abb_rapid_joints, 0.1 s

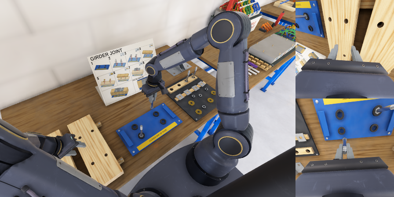R joints -14 35 -10 104 -21 45 21, 457 -170 114, 0 0 -100, 0 100 0, 11. L joints 6 29 -19 110 26 40 136, 429 252 97, 11 -42 -90, 5 91 -42, 42. Torso joints 582. Base. Camera 43 192 760, 51 -41 -76, -59 -80 3
T_ROB_R: MoveAbsJ [-14.2,35.2,-9.6,104.3,-20.8,44.8,21.2], vmax, fine, tool0;
T_ROB_R: g_MoveTo 10.7;
T_ROB_L: MoveAbsJ [5.8,29.4,-19.1,110.3,25.8,40.4,135.7], vmax, fine, tool0;
T_ROB_L: g_MoveTo 41.9;
Set_torso [582.0];
Set_base [0.0,0.0,0.0];

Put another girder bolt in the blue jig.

T_ROB_R: MoveAbsJ [-22.0,38.1,-8.8,105.1,-20.0,44.1,29.7], vmax, fine, tool0;
T_ROB_R: g_MoveTo 0.0;
T_ROB_L: MoveAbsJ [5.8,29.4,-19.0,110.3,25.8,40.5,135.7], vmax, fine, tool0;
